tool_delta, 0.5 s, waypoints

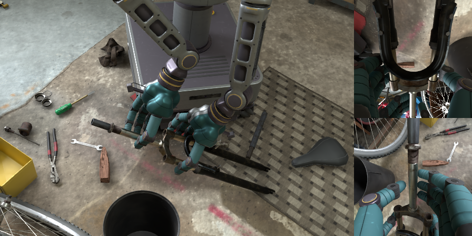R -61 1098 838, -40 87 -27, -16 23 96, 33, tips 0 -36 231, 37 24 234, 0 25 234, -37 26 234. L 89 1181 841, -48 88 -2, 3 0 -100, 125, tips 0 82 232, 37 -72 234, 0 -72 235, -37 -77 235. Camera 1402, 5 76 65, 100 -7 0

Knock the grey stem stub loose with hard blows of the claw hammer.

R500500500500500500514t500497501i500512501m500511500r500510500 L497501495500501500485t500478500i500513500m500512500r500513500
